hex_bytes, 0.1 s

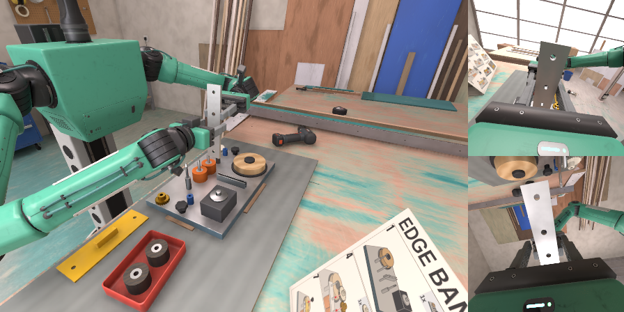R -65 264 620, 48 10 87, -88 0 48, 63. L -55 236 638, -48 11 -87, -87 0 49, 44. Base. Camera 1317, 0 51 86, 100 1 0

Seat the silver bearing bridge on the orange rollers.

7FE7FB80A800800800CAF800800800800800800B17800800800
